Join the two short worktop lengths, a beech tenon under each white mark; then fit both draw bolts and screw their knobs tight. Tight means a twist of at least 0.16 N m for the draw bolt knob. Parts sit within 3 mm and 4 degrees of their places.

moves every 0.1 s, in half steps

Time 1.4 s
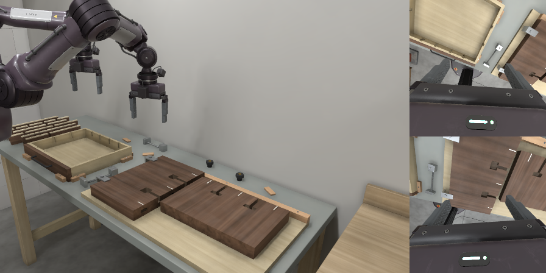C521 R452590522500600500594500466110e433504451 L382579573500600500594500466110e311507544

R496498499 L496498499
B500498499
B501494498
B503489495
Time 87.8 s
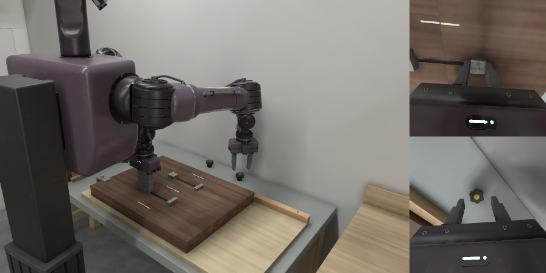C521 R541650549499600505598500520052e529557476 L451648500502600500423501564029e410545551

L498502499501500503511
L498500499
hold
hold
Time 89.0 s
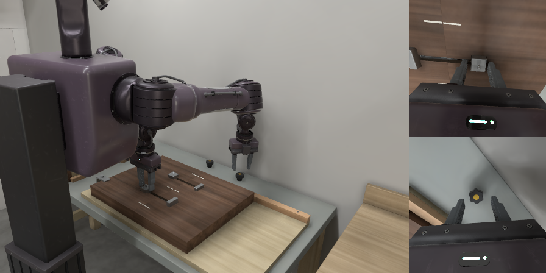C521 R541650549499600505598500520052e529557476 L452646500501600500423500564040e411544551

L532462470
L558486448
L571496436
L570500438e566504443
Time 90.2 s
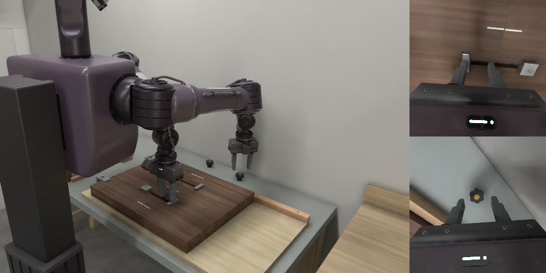C521 R541650549499600505598500520052e529557476 L472646483502600500423502564040e429547536

hold
R496518499498502499500 L496500500
R494536498 L496482500
R494538498500502500500 L496462500
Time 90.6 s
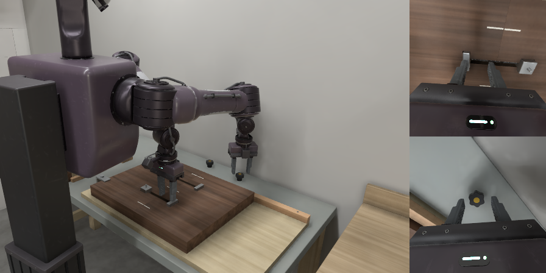C521 R541655549499600504598501519052e528559477 L472644483501600500423501564040e429546536

R494528498501502498471 L496452500
R494514498 L494454498e497464497
L496462499e495450496
R497498497 L496478499
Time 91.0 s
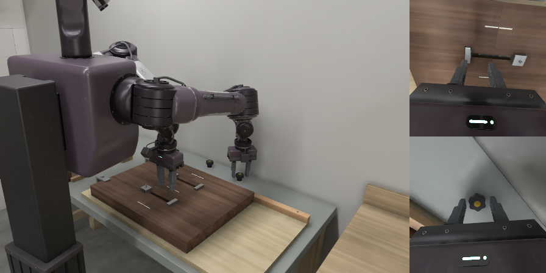C521 R540658549499600505598500519047e527561478 L471635483501600500423500564040e428538535

hold
hold
hold
hold
L498498499
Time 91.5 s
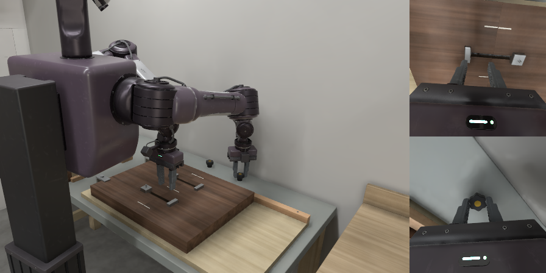C521 R540658549499600505598500519033e527561478 L471634483501600501423500564040e428537535

hold
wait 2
R496476499
R496452499
R497432497
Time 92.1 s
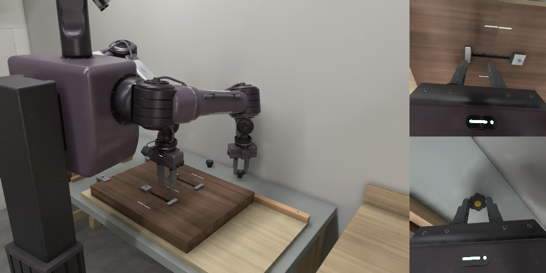C521 R540654549500600505598500519033e528559477 L472634483500600501423500564040e428537535

R497426497
R496434499e499458502
R496450499e496464505
R496472499e497478507
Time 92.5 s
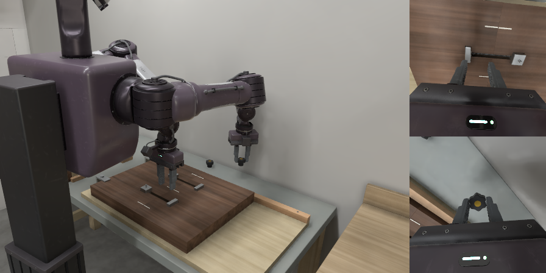C521 R540640549499600505598500519033e530550475 L471634483501600501423500564040e428537535

hold
hold
hold
hold
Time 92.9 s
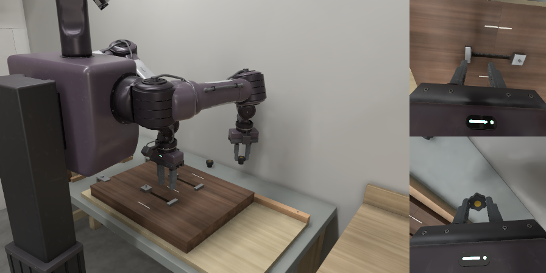C521 R540639549499600505598500519033e530549475 L471634483500600501423500564040e428536535

hold
R496498499
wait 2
R496498499 B500501497
B498503489
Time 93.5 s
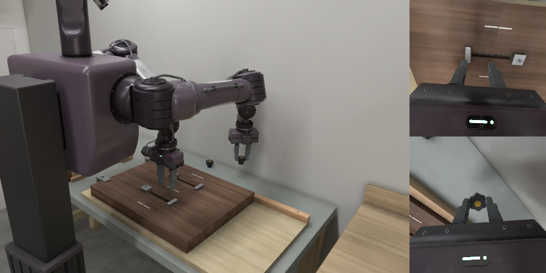C521 R541639549499600505598500518033e530549475 L471634483501600501423500564040e429536535

R496498499 B496507476
B495511464
L494498498500500500500 B493514453
B492517444
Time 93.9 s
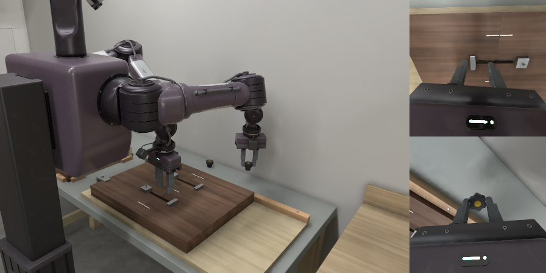C521 R546639536500600505600500508033e528549463 L470634477500600500430500572040e433536533

B491520436
B491521430
B490522426
B490523425
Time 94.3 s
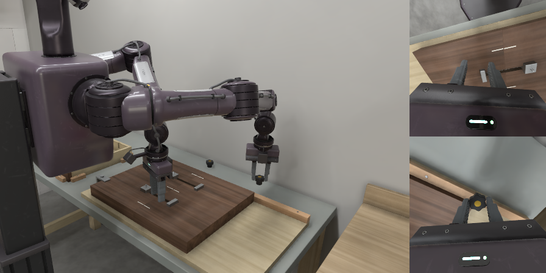C521 R552639507501600505599500487033e520549440 L466634466500600500447500585040e441536529

B490523425
B491522427
B491520431
B491518438
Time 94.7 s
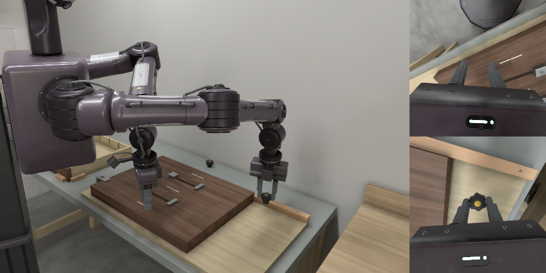C521 R552639473502600504593500463033e506549418 L459634454500600500469500595040e449536522

B492516446
B494513455
B496510467
B497506479
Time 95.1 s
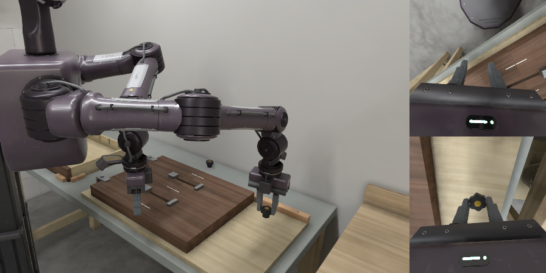C521 R549639456503600504588500452033e495549406 L454634449501600500481500598040e453536516

B499503491
hold
hold
hold
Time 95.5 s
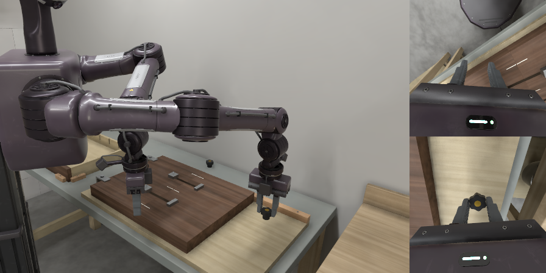C521 R549640455502600504587500451033e493549405 L454635448500600500482500598040e454536516

hold
R483496506500482500500 L504500521500484500512
R469496513500458500500 L516502545500464500500
R455496521500434500500 L526506571500446500500
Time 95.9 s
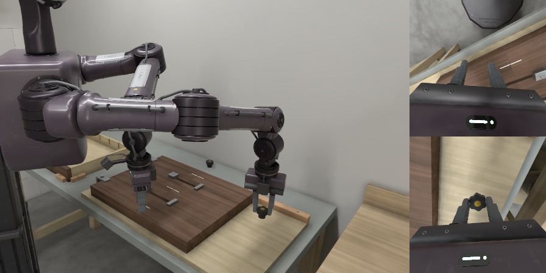C521 R545639456502600504596500471033e493549404 L456635455500600500465500593041e454537521

R444494527500418500500 L531508584499434502500e488498577
R437494528500408500500 L535506590497428501500e481486574
R435496528500404500500 L535506590500428500500e478492575
R435494528500402500500 L535506590500428500500
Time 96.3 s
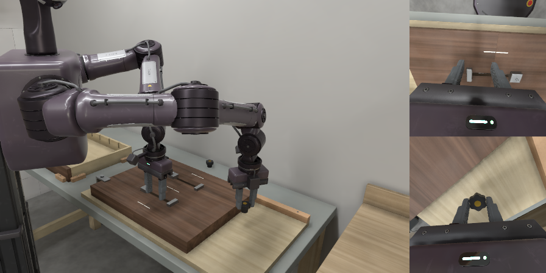C521 R532639462498600504592500540033e493545402 L465637474500600499421500561052e450536537

R435494528500402500500e499474519 L535506590500428500500
R435494528500402500500 L535508590499430502500
R435494528500402500500 L535508590497428501500
R435496528499404502500 L537506590498428499500
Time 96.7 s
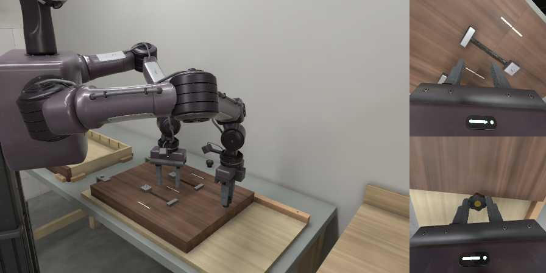C521 R518638468496600502540500592033e492539404 L473639494500600498401500511052e443540554

R435496528499402502500 L535506590500428500500
R438494527500402500500e495472535 L535506590500428500500
R436496524500402500500 L536506588500430500500
R436494526500402500500 L536506588501428498500e472512532
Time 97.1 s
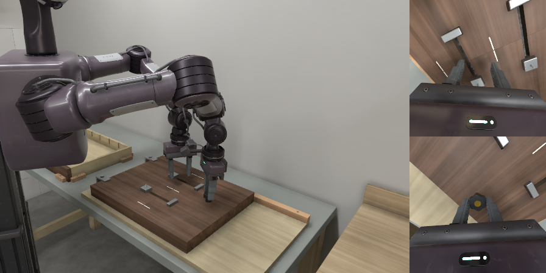C521 R504637474495600498467500594033e491533411 L481640514501600497410499457052e435543565

R438494527500404500500 L538508588501428498500e477508525
R438496527500404500500 L538506588498428499500
R438496525500402500500 L536506588498428499500
R440496526500402500500 L536506588501430498500
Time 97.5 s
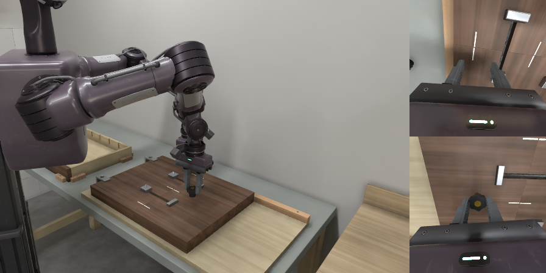C521 R491636481498600495411501546033e489527419 L490642534502600497446499416052e430546571

R438496525499402502500e480472550 L538506587501430498500
R438494527499404502500 L537508586501428498500
R438494527502402501500 L536510588501428498500
R440496526502402501500 L536510588501428498500e513512490
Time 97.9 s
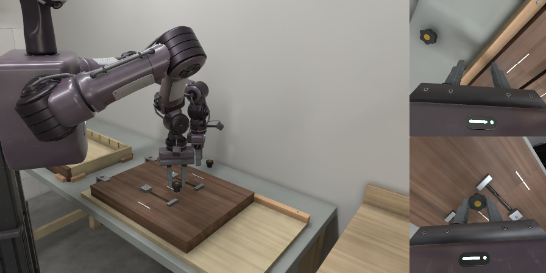C521 R479636486501600495401500483033e484521429 L498644551504600499491499400052e428550572

R440496526500402500500 L536514588501428498500
R439496527500404500500 L538518587501428498500
R438496527500404500500 L536520583501430498500
R440494526500402500500 L531514573503440499500
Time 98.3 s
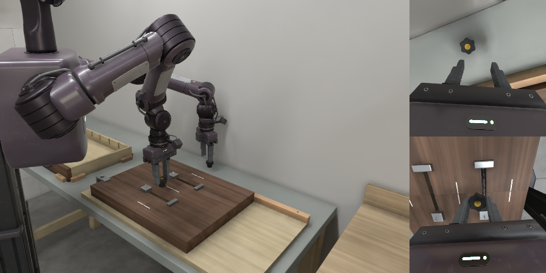C521 R466635492504600497439500421033e478515440 L506648571504600501545499411052e433554568

R440494526500402500500 L523510555503454499500
R441496524500410500500 L510504528503474499500
R447496520500420500500e480502522
R460496514499440502500 L497496497
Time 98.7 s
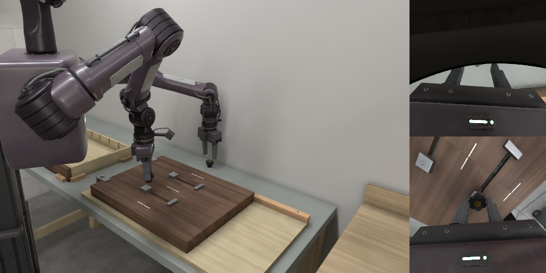C521 R453634499506600500509500400033e471512448 L509650579504600503564500423052e437558563

R475498509499462502500
R490498504502480501500
hold
R499498497
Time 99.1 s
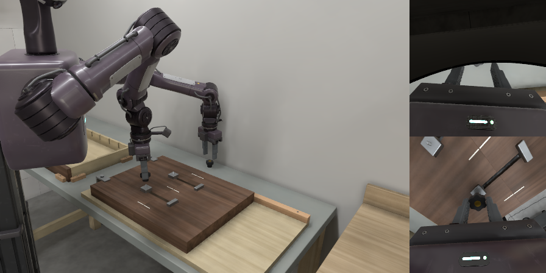C521 R451634500505600501522500402033e469512449 L510650579504600503563500423052e437558563

L497498497
hold
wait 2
R500498496 L496498494
R502500494
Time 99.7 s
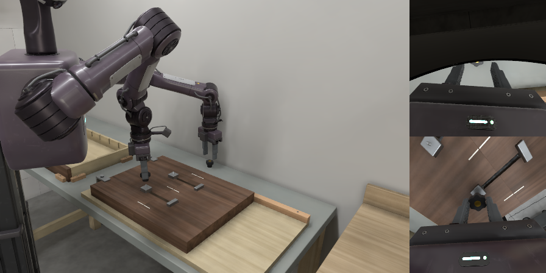C521 R451634500505600501522500402033e469512449 L510650578504600503563500423052e437558563

L496496494
hold
hold
hold
R498506499
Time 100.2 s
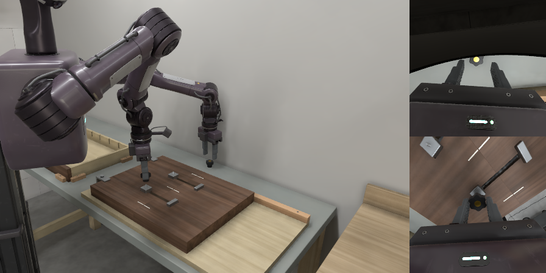C521 R451634500505600501521500402033e469512449 L510650578504600503563500423052e437558563

R498514499 L497498497
R499516497e505518509
R499512497e511522504
R499512497e514524502
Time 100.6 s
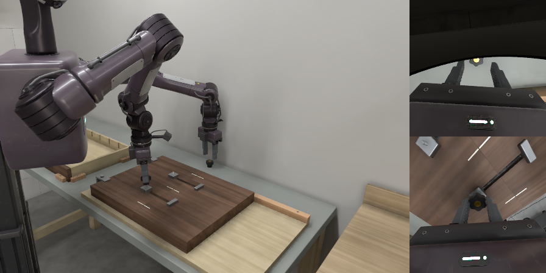C521 R451638500505600501522500402033e471515450 L510650578504600503563500423052e437558563

R499512497501500498500e512524503
R500510496e507518503
R499510497500508500500
R499506497500548500500
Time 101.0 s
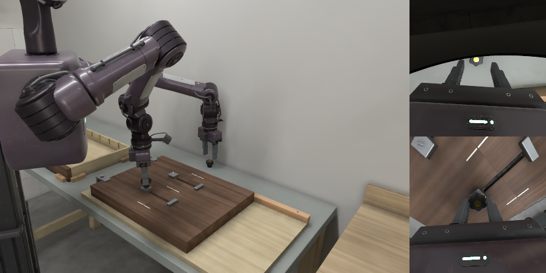C521 R451640500505600500515500401033e472519451 L510650578504600504563500423052e437558563

R499504497500592500500
R499504497500612500500
R499504497500616500500
R499504497501618498500
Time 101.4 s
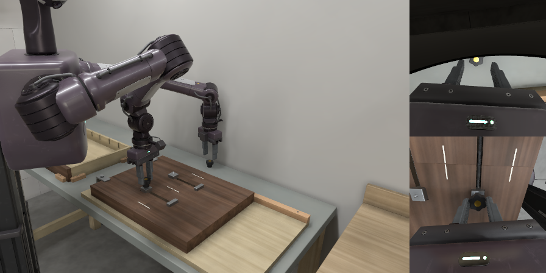C521 R451640500504600496437500422033e477526450 L510650578504600504563500423052e437558563

R497504497501616498500
R498504495500616500500
R498504495502616501500e519536486
R498504495500618500500e513526488
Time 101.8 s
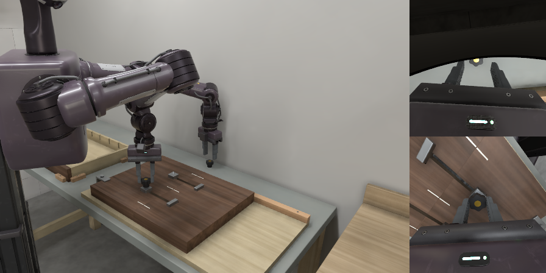C521 R451640500500600495400500498033e481534447 L510650578504600503563500423052e437558563

R497504497500616500500
R497504497500616500500
R497504497500618500500
R495504496500618500500e514526482
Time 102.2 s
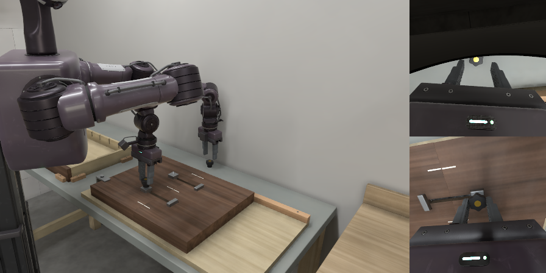C521 R451640500496600496434500576033e485541443 L510650578504600504563500423052e437558563

R495504496500616500500e507506488
R495504496500616500500e508506486
R495504496500616500500
R495504496500616500500e507514488
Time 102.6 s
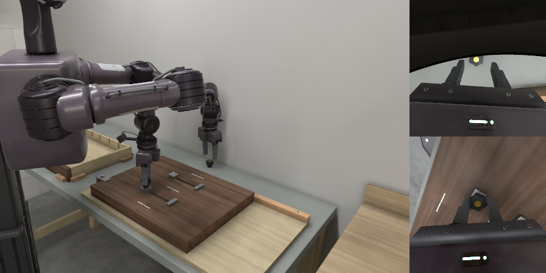C521 R451640500495600501515500599033e487544439 L510650578504600504563500423052e437558563

R497504497500616500500e502506494
R496504499500618500500
R496504499500616500500e506526491
R496504499500616500500e499504502
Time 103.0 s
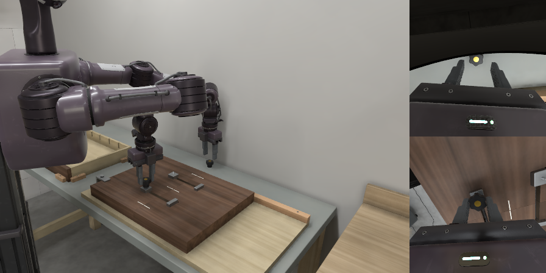C521 R451640500498600504586500552033e488547437 L510650578504600504563500423052e437558563

R496504499500616500500e499502504
R496504499500616500500e498500506
R496504499500608500500
R498504499500568500500
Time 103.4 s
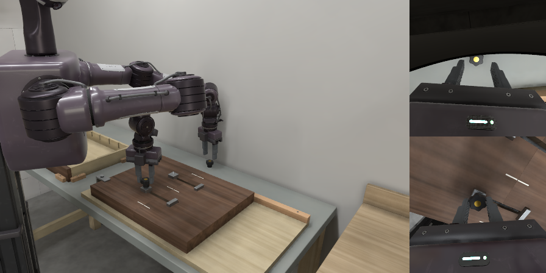C521 R451640500502600504597499475033e487547438 L509650578504600504563500423052e437558563

R498504499502526501500
Re501498498
hold
R498504499500500500500
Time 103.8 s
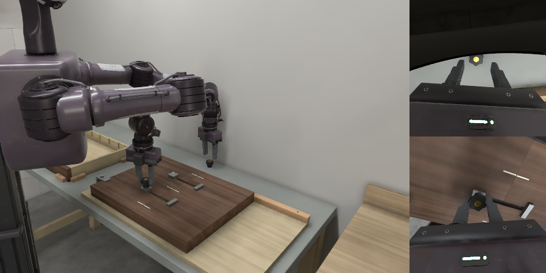C521 R451640500502600505595500470033e487547438 L510650578504600504563500423052e437558563

R498504499500500500511
hold
hold
hold
hold
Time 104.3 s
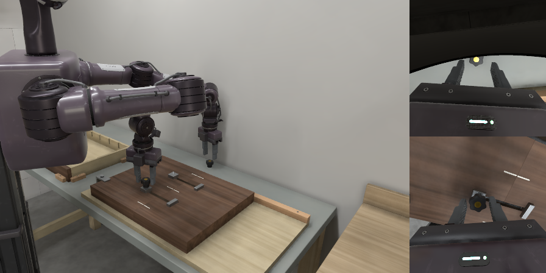C521 R451641500502600505595500470044e487547439 L510650578504600503563500423052e437558563

hold
R497498497500492500500
R497498497498452499500
R497498497497408501500
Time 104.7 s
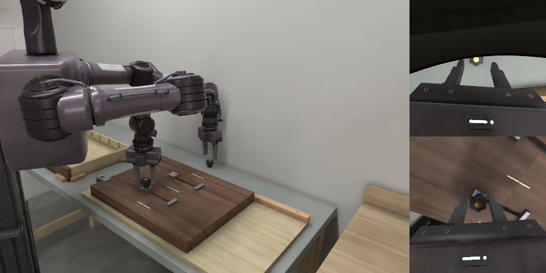C521 R451641500501600504600500495044e487546439 L510650578504600504563500423052e437558563

R499498497497388501500e492468510
R501498498496386499500
R499498497497384497500
R498498495499384497500e485464516
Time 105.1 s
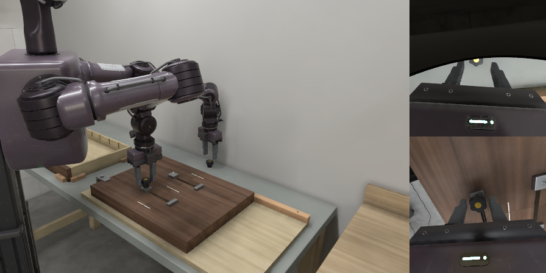C521 R451641500499600501568500573044e485539442 L510650578504600503563500423052e437558563

R500498496499386497500
R501498498499386497500
R499498497498384499500e480464518
R499498497498384499500
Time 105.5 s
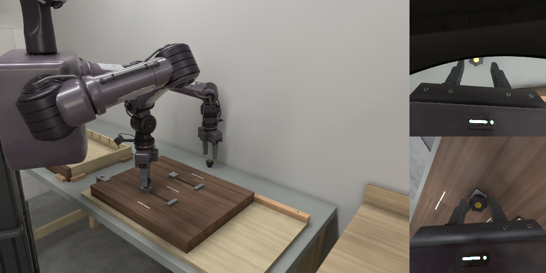C521 R451641500500600499488501599044e481531445 L510650578504600504563500423052e437558563

R499498497500384500500
R499498497500386500500e481466510
R499498497500386500500
R499498497500386500500
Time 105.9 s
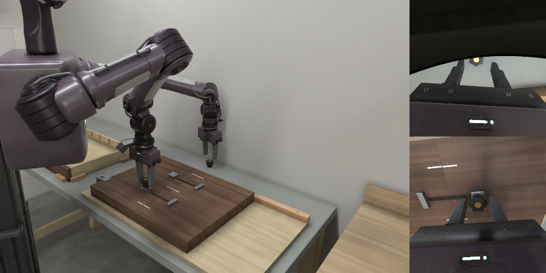C521 R451640500501600499416501555044e476523448 L510650578504600504563500423052e437558563

R499498497499384502500e490484504
R499498497499384502500e503502497
R499498497500386500500
R499498497500386500500e497498501
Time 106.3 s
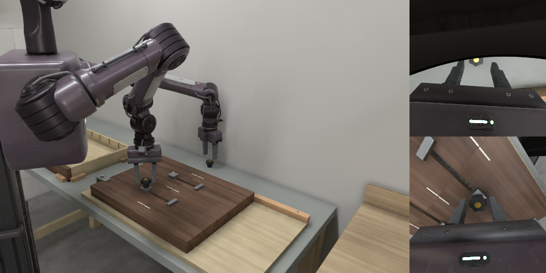C521 R451640499501600499404500471044e474520449 L510650578504600504563500423052e437558563

R499498497500384500500e509508495
R498498499499386502500e505506498
R499498497500386500500e499500502
R499500497500384500482e497496501
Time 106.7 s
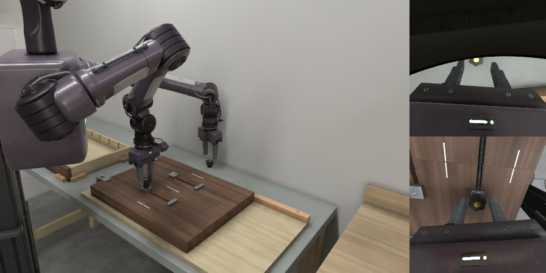C521 R451640500501600499450500413044e475521449 L510650578504600503563500423052e437558563

R499498497500384500500e503504499
R499498497500392500500
R499498497500434500500
R499498497500476500500
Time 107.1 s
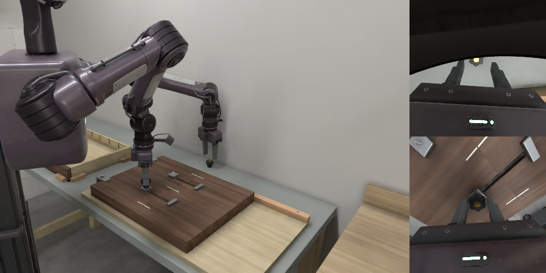C521 R451640500501600500521500402034e473519449 L510650578504600504563500423052e437558563

hold
hold
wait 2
R499500497500550500490
R499502497500598500500
